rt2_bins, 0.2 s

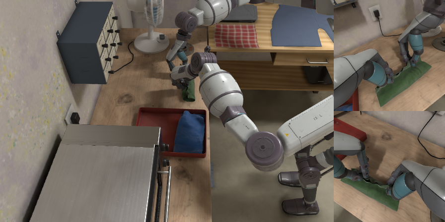R 766 -195 859, -42 22 -88, 91 16 -39, 0, tips 21 51 151, 30 67 154, 6 66 152. L 753 -85 874, -12 -26 -96, -98 16 8, 0, tips 22 -49 154, 32 -64 155, 7 -61 153. Base. Camera 700 984 1855, 9 -67 -74, -100 -9 -4

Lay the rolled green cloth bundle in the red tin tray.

0 127 128 129 128 128 128 255 128 129 128 128 128 128 128 127 128 128 128 128 128 128 128 255 128 128 128 128 128 128 128 128 128 128 128 128
